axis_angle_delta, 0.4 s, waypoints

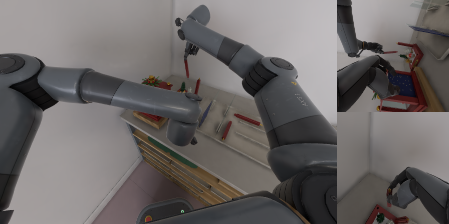R 798 -251 258, 13 25 -96, 75 -66 -7, 4, tips 16 31 123, 25 59 125, 6 44 73, -13 40 65. L 490 -94 162, 67 34 -67, -68 64 -36, 17, tips 17 -23 124, 25 -69 125, 6 -44 75, -13 -40 67. Base. Camera 129 -15 517, 68 -13 -72, -18 -98 0

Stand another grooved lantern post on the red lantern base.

right position: 0.8 0.2 -3.7; rotation: -0.11 -0.04 -0.99 9.5; gripper: 0.1; thumb: 0.0 0.2 0.0; index: 0.0 -0.2 -0.1; middle: 0.0 0.0 0.1; ring: 0.0 0.0 0.0
left position: 0.0 0.0 0.0; rotation: 0.66 -0.14 0.74 0.7; gripper: 1.7; thumb: 0.0 -0.1 -0.1; index: 0.0 0.0 0.0; middle: 0.0 0.0 0.0; ring: 0.0 0.1 0.0
base: 0.0 0.0 0.0
